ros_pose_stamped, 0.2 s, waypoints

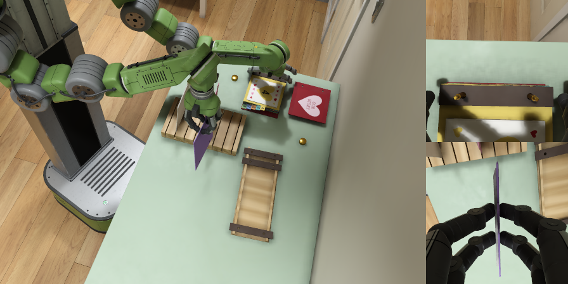R 533 52 258, 5 2 -100, 97 22 5, 0, tips 19 -7 146, 18 8 146, -18 8 146, -18 -7 146. L 515 532 39, -17 47 -87, 94 33 0, 126, tips 18 89 138, 18 -88 138, -18 -81 141, -18 81 141. Base. Camera 884 -482 1219, -26 45 -85, 81 58 6
right_pose: {position: {x: 0.5327, y: 0.0523, z: 0.2584}, orientation: {x: 0.623, y: 0.782, z: 0.023, w: 0.015}}
right_gripper: {position: 0.0000}
right_thumb: {thumb_x: 0.0185, thumb_y: -0.0067, thumb_z: 0.1459}
right_index: {index_x: 0.0184, index_y: 0.0077, index_z: 0.1456}
right_middle: {middle_x: -0.0184, middle_y: 0.0077, middle_z: 0.1463}
right_ring: {ring_x: -0.0184, ring_y: -0.0066, ring_z: 0.1462}
left_pose: {position: {x: 0.5148, y: 0.5321, z: 0.0388}, orientation: {x: -0.559, y: -0.788, z: -0.148, w: 0.210}}
left_gripper: {position: 0.1261}
left_thumb: {thumb_x: 0.0184, thumb_y: 0.0885, thumb_z: 0.1378}
left_index: {index_x: 0.0184, index_y: -0.0878, index_z: 0.1378}
left_middle: {middle_x: -0.0184, middle_y: -0.0809, middle_z: 0.1412}
left_ring: {ring_x: -0.0184, ring_y: 0.0807, ring_z: 0.1412}
base: {forward: 0.0000, left: 0.0000, turn_left: 0.000}

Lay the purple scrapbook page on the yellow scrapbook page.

right_pose: {position: {x: 0.5408, y: 0.0736, z: 0.2648}, orientation: {x: 0.657, y: 0.753, z: 0.041, w: -0.012}}
right_thumb: {thumb_x: 0.0185, thumb_y: 0.0154, thumb_z: 0.1337}
right_index: {index_x: 0.0184, index_y: -0.0262, index_z: 0.1217}
right_middle: {middle_x: -0.0184, middle_y: -0.0269, middle_z: 0.1226}
right_ring: {ring_x: -0.0184, ring_y: 0.0283, ring_z: 0.1219}
left_pose: {position: {x: 0.5146, y: 0.5313, z: 0.0486}, orientation: {x: -0.559, y: -0.788, z: -0.148, w: 0.210}}
left_gripper: {position: 0.1257}
left_thumb: {thumb_x: 0.0184, thumb_y: 0.0855, thumb_z: 0.1389}
left_index: {index_x: 0.0184, index_y: -0.0858, index_z: 0.1388}
left_middle: {middle_x: -0.0184, middle_y: -0.0852, middle_z: 0.1390}
left_ring: {ring_x: -0.0184, ring_y: 0.0861, ring_z: 0.1399}
base: {forward: 0.0003, left: -0.0003, turn_left: 0.000}
